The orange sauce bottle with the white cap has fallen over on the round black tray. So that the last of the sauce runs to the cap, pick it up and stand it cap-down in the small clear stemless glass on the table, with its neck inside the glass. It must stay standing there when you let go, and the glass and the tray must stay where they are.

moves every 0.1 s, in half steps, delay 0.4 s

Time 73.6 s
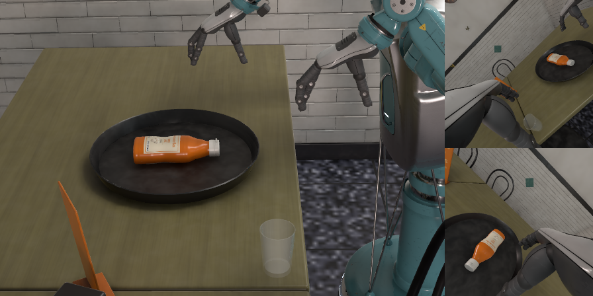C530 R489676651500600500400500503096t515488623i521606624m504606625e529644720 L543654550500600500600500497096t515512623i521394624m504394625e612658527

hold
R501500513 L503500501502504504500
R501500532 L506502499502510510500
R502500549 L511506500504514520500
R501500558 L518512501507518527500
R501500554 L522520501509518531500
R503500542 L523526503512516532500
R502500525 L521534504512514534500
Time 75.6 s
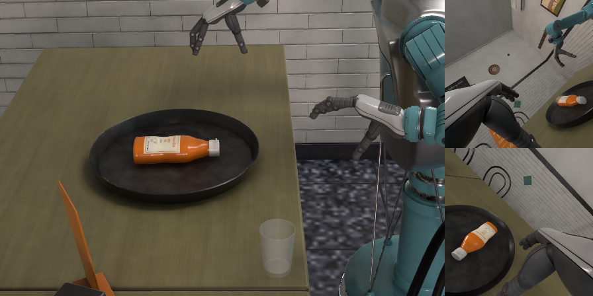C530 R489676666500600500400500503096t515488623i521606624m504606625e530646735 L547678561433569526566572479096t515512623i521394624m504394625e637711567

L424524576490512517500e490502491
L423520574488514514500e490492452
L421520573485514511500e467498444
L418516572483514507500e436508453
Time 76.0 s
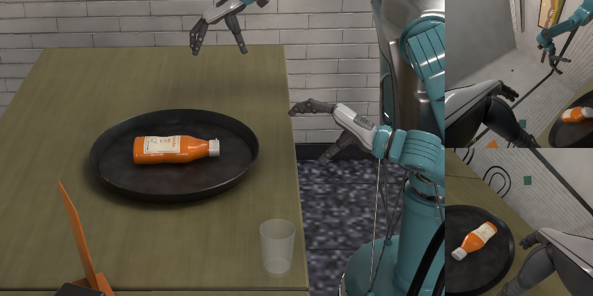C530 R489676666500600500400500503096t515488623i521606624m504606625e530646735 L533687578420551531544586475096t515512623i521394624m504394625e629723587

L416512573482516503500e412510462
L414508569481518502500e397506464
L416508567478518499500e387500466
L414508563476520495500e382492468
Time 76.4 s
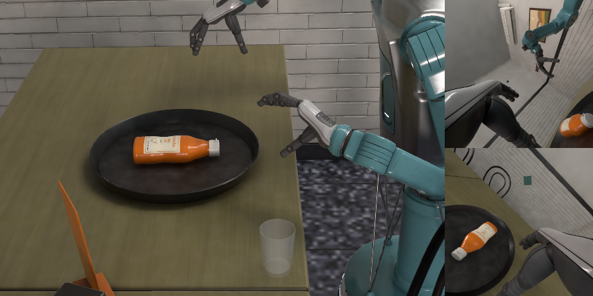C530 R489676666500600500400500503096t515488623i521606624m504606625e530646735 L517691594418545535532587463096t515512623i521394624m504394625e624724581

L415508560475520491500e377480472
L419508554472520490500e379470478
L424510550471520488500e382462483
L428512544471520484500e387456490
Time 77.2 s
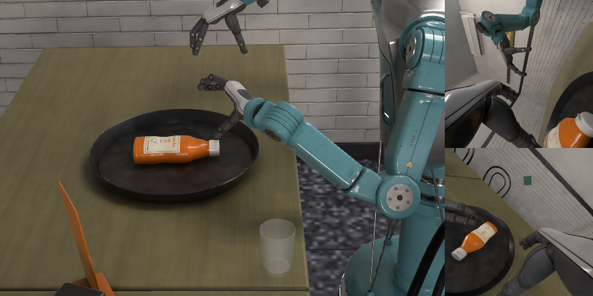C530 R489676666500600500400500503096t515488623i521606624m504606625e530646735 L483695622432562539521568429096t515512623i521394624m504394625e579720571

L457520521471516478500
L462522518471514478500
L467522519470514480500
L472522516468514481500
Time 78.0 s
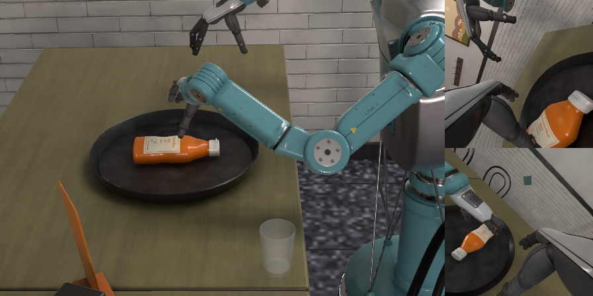C530 R489676666500600500400500503096t515488623i521606624m504606625e530646735 L464703633463590521513527405096t515512623i521394624m504394625e543698577

L493510505484510498500
L495506504491506499500
L498502501496502500500
hold
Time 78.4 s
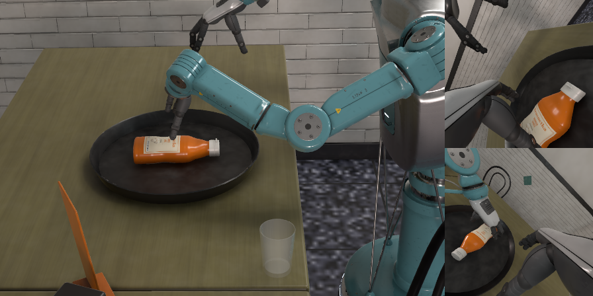C530 R489676666500600500400500503096t515488623i521606624m504606625e530646735 L461708634472596504505506400096t515512623i521394624m504394625e535687584

hold
L500502500m500501500
L496518500t500499500i500503501
L493538499t500490503i500506502m500503501
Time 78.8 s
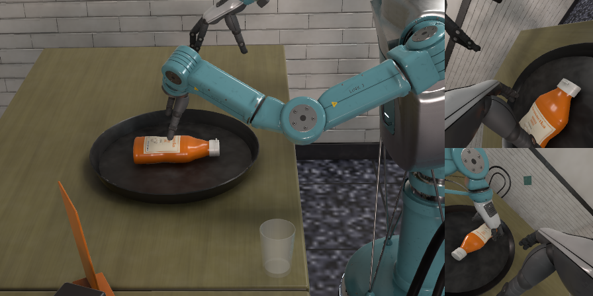C530 R489676666500600500400500503096t515488623i521606624m504606625e530646735 L460709635473596500501500400096t515512623i521394624m504394625e532684587

L491554499t500499500i500501500m500502500
L489560500t500493502i500503501
L489554500t500482502i500510502m500505500
L494542501t500499500i500499499m500500499
L496530500t500493501i500503501m500504501
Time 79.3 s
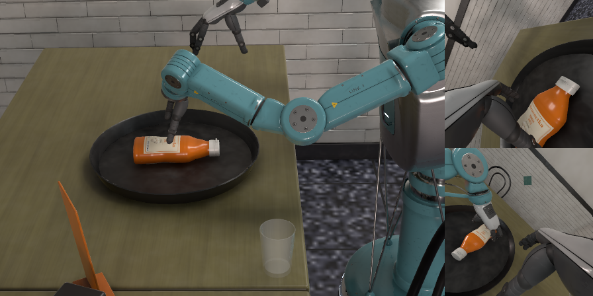C530 R489676666500600500400500503096t515488623i521606624m504606625e530646735 L459713635473596500501500400096t515509624i521397625m504395625e533685587

L498520501t500511498i500494499m500500499
L498510501i500497499m500501500
Lm500499500
Lt500503499
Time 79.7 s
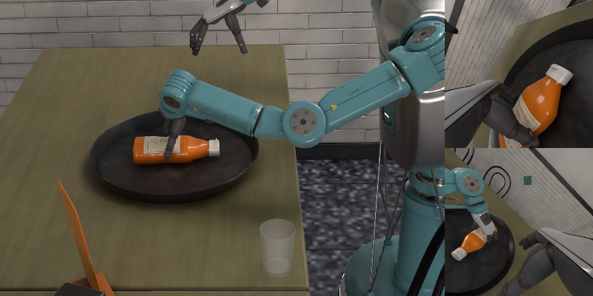C530 R489676666500600500400500503096t515488623i521606624m504606625e530646735 L457724635473596500501500400080t515497626i521405627m504399625e534688589

Li500497499
Li500496498
Lt500495500i500493498m500505500
hold
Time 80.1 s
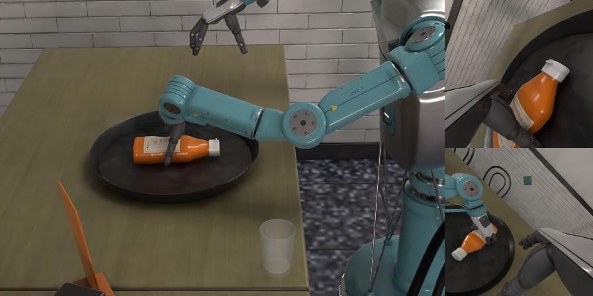C530 R489676666500600500400500503096t515488623i521606624m504606625e530646735 L457727635473596500501500400091t515507625i521402627m504399625e534689590

Lt500495500m500504500
Lt500496500m500505500
Lt500495500
Lt500495500m500505500
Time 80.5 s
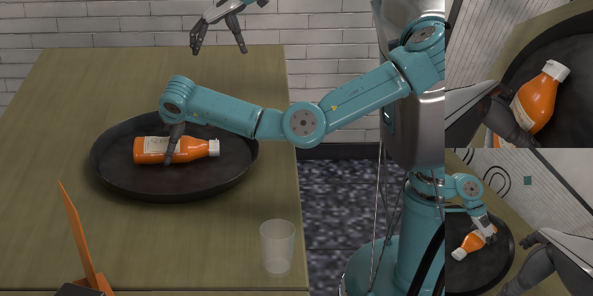C530 R489676666500600500400500503096t515488623i521606624m504606625e530646735 L457727635472596500501500400091t515506624i521401626m504400626e534689590

Lt500496500m500505500
Lt500496500m500505500
Lt499500500m500500499
Lt500487500i500509502m500504499
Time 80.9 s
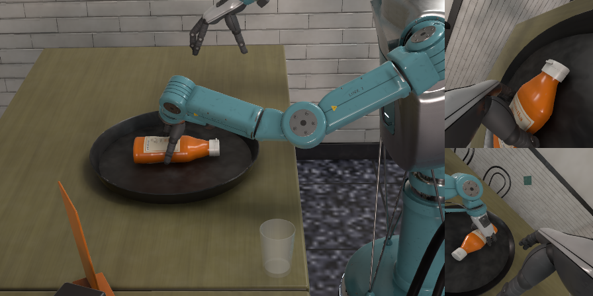C530 R489676666500600500400500503096t515488623i521606624m504606625e530646735 L457727635472596500501500400084t515500625i521396625m504406625e534689590

Lt501473498i499518504m500509499
Lt502463495i499524504m500513499
L500492500t502466495m500515499
L502480499t502465493i500519501m500517498
L507460495496496502500t502464493
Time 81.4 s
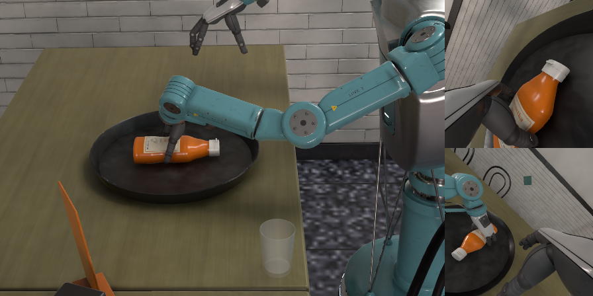C530 R489676666500600500400500503096t515488623i521606624m504606625e530646735 L457727635472596500501500400080t515497624i521396625m504408625e534689590

L512438488493494505500i500517501
L524428479488490507500t501464493i500515501
L530430468481484511500
L531442461478480514500
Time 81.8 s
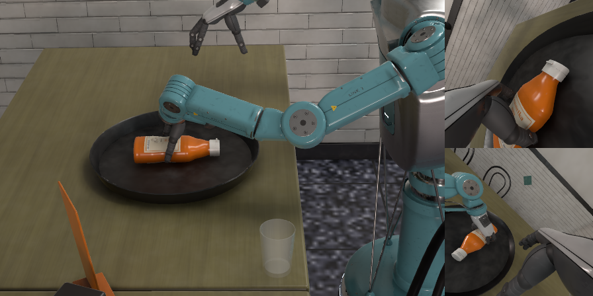C530 R489676666500600500400500503096t515488623i521606624m504606625e530646735 L457726635473596499501500400071t516493625i521406628m504409625e534689590

L530452459477478518500
L528462458476480521500
L525466457476480521500
L522468456476480521500
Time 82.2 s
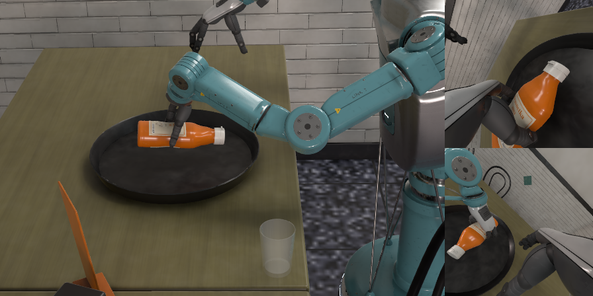C530 R489676666500600500400500503096t515488623i521606624m504606625e530646735 L461713630468594488509491401070t516492625i521407627m504409625e535688583

L521468452476482521500
L519470448477482523500
L519470444477482523500
L520470441477484523500
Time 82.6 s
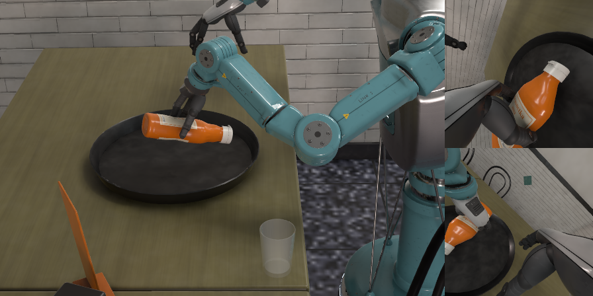C530 R489676666500600500400500503096t515488623i521606624m504606625e530646735 L466704620458585467526477406070t516492625i521407627m504408625e539689573

L519468437477484523500
L517466434478484525500t499465493m501518498
L518468429481484526500
L518468425481484526500
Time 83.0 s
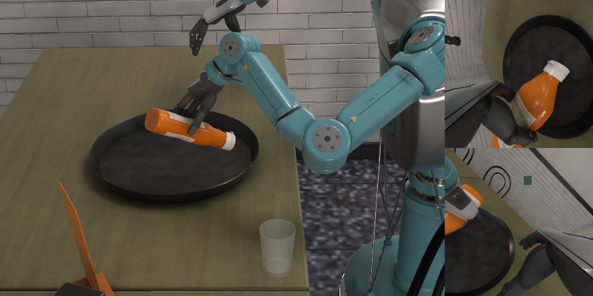C530 R489676666500600500400500503096t515488623i521606624m504606625e530646735 L470698608451570448543468416070t517492625i521407627m504408625e543688566

L517466423481484526500
L518466420481486526500
L520466420481486528500
L523466416483486527500
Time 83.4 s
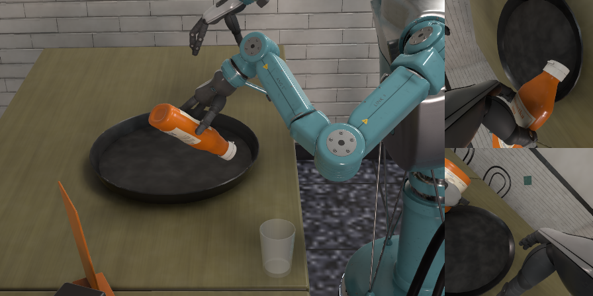C530 R489676666500600500400500503096t515488623i521606624m504606625e530646735 L474691594447552433558465427070t517492625i521407627m505408625e549687557

L525466415483488527500
L528466414483488527500
L533468414483488527500
L538470416483488527500
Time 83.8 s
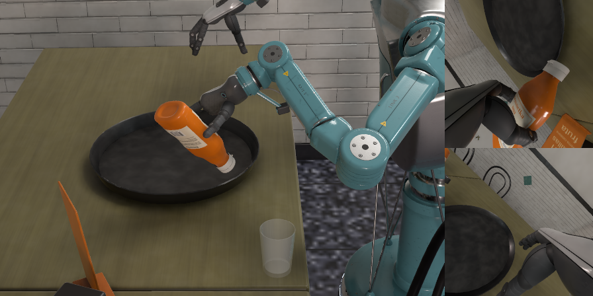C530 R489676666500600500400500503096t515488623i521606624m504606625e530646735 L477684577447531421572468438070t517492625i522407627m505408625e558684546

L544472420483488527500
L552476423483488527500
L559478429483486527500
L566484437483486527500t498465493
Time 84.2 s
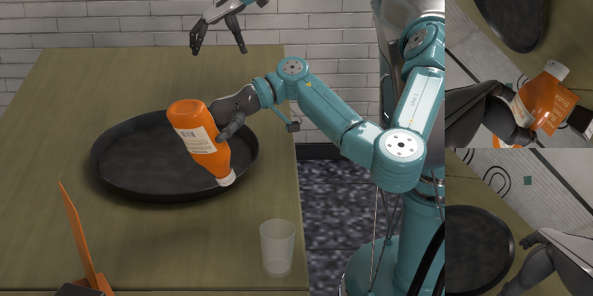C530 R489676666500600500400500503096t515488623i521606624m504606625e530646735 L482677561449514415581476447070t517492625i522407627m505408625e573678535

L574490444482486525500
L578496453483490521500
L576502463487492516500
L565508474491494510500
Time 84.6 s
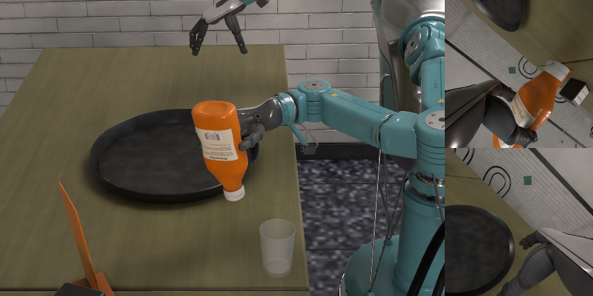C530 R489676666500600500400500503096t515488623i521606624m504606625e530646735 L494671542457492410590488458070t517492625i522407627m505408625e589662528

L548514484496496506500
L528512490
L513504494
hold
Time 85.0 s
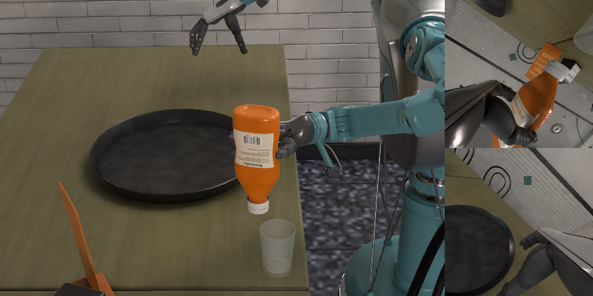C530 R489676666500600500400500503096t515488623i521606624m504606625e530646735 L510670532465475410593498465070t516492625i522407627m505408625e596643528

L502498499
hold
L500500500501498502500
L502506504504500500500
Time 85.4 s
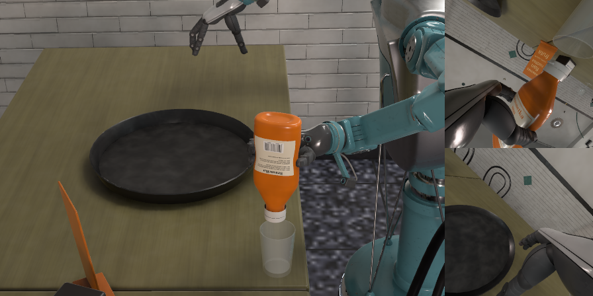C530 R489676666500600500400500503096t515488623i521606624m504606625e530646735 L516672530467473410594500466070t516492625i522407627m505408625e597638528

L504514505508500499500
L503532503506500499500
L503550501
L500560500
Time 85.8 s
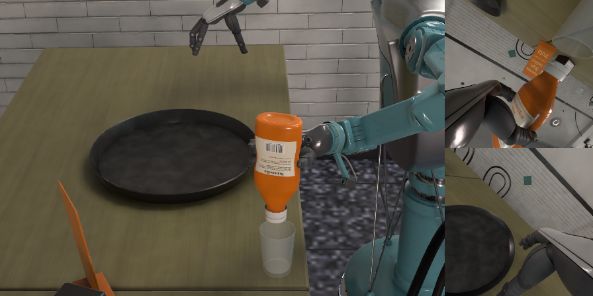C530 R489676666500600500400500503096t515488623i521606624m504606625e530646735 L517673530468473409594500467070t516492625i522407627m505408625e597639528

L500556500500500500500
L500548500
L500538500
L500528500
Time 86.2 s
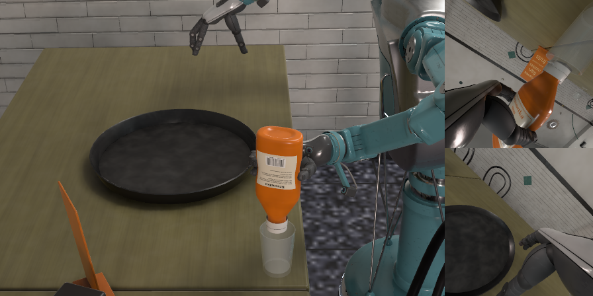C530 R489676666500600500400500503096t515488623i521606624m504606625e530646735 L517681531468477408594501466070t516492625i522407627m505408625e596644527

L500518500
L500510500
L500506500
hold
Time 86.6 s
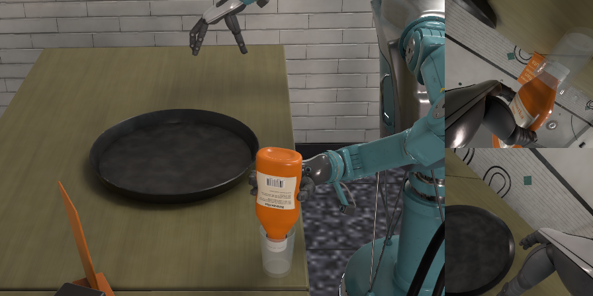C530 R489676666500600500400500503096t515488623i521606624m504606625e530646735 L517691531467477408594501466070t516492625i522407627m505408625e594654527

hold
hold
L501500502t499482499i499507501m500509500
Lt501500500i500501500m500501500
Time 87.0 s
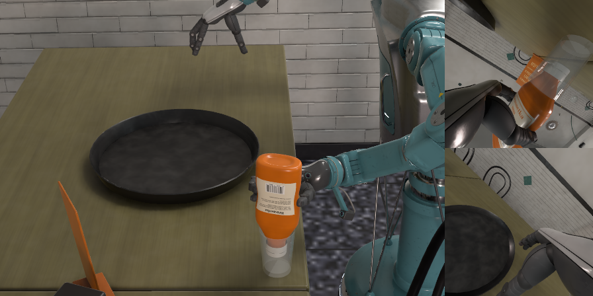C530 R489676666500600500400500503096t515488623i521606624m504606625e530646735 L517694530468477408594501466070t516492625i522407627m505408625e594657527

Lt500501500i500499500m500499500
Lt500501500i500499500m500498500
Lt500501500i500498500m500498500
Lt500501500i500498500m500497500
Lt500510499i500494499m500492500
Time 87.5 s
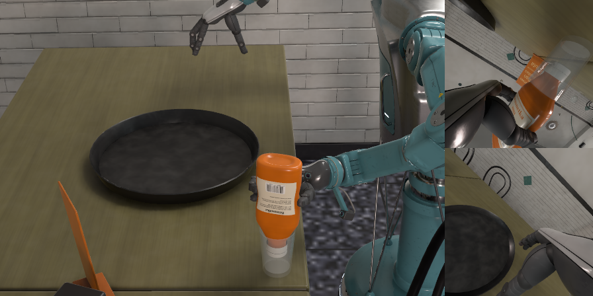C530 R489676666500600500400500503096t515488623i521606624m504606625e530646735 L517694531467477408594501466072t516493625i522406627m505408625e594657527

Lt500514499i499492498m499490500
Li499493498m499494500
Lt499506500m499499500
Lt499501500
hold
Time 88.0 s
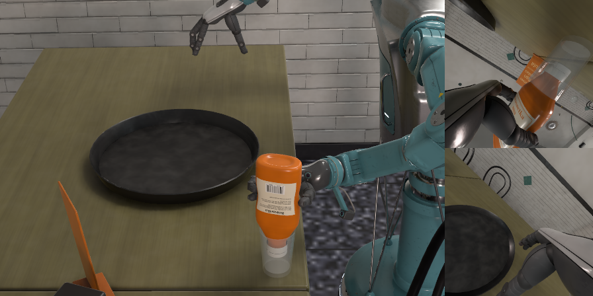C530 R489676666500600500400500503096t515488623i521606624m504606625e530646735 L517694531467477408594501466081t516498624i522401627m505402625e594657527

L504500509
L509498527
L515492546
L522480560
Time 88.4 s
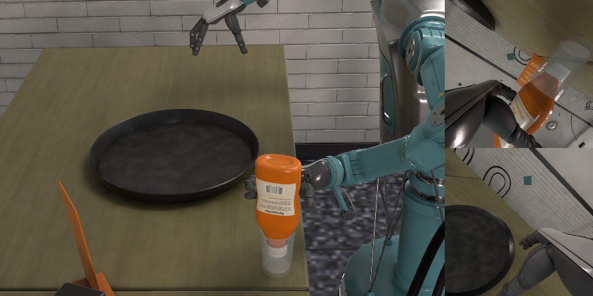C530 R489676666500600500400500503096t515488623i521606624m504606625e530646735 L517694531467477408594501466096t515510624i521395624m504397625e594657527

L522468560i500501500
L514470544i500502501
L507482521
hold
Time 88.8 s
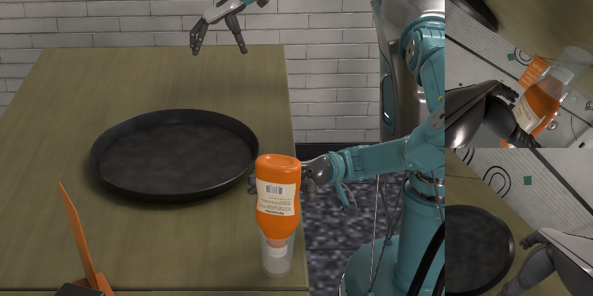C530 R489676666500600500400500503096t515488623i521606624m504606625e530646735 L519693536467477408594501466096t515509624i521395625m504397625e594660527

L500498500
hold
hold
L482500534
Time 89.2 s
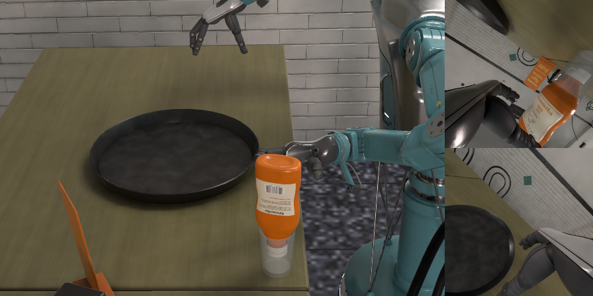C530 R489676666500600500400500503096t515488623i521606624m504606625e530646735 L522688545467477408594501466096t515509624i521398625m504397625e593663527

L466500569
L459500587e454622539
L461498582
L475498554
hold
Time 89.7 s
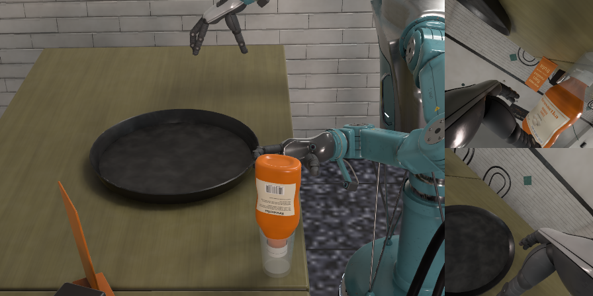C530 R489676666500600500400500503096t515488623i521606624m504606625e530646735 L521687547467477408594501466096t515509624i521397625m504397625e592667528

hold
hold
hold
L500500500
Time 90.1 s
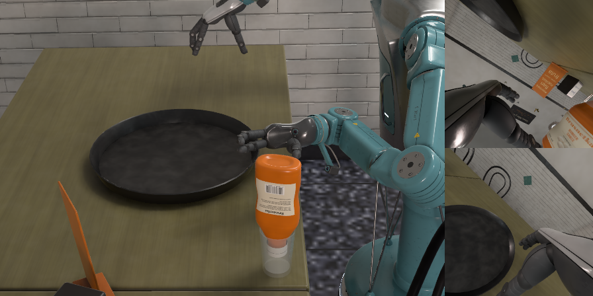C530 R489676666500600500400500503096t515488623i521606624m504606625e530646735 L514687563468477408594501467096t515509624i521397625m504397625e583688536

hold
hold
hold
hold
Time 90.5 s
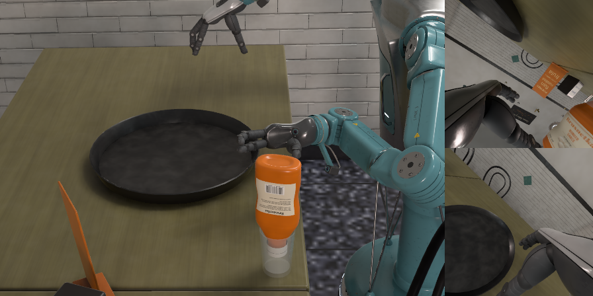C530 R489676666500600500400500503096t515488623i521606624m504606625e530646735 L514687563468477408594501466096t515509624i521397625m504397625e583688536

hold
hold
hold
hold
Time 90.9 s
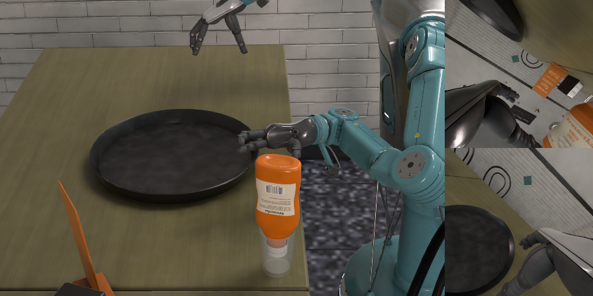C530 R489676666500600500400500503096t515488623i521606624m504606625e530646735 L514687563468477408594501466096t515509624i521397625m504397625e583688536

hold
hold
hold
hold
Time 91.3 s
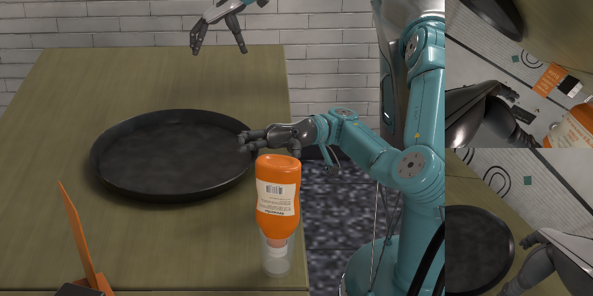C530 R489676666500600500400500503096t515488623i521606624m504606625e530646735 L514687563468477408594501466096t515509624i521397625m504397625e583688536

done
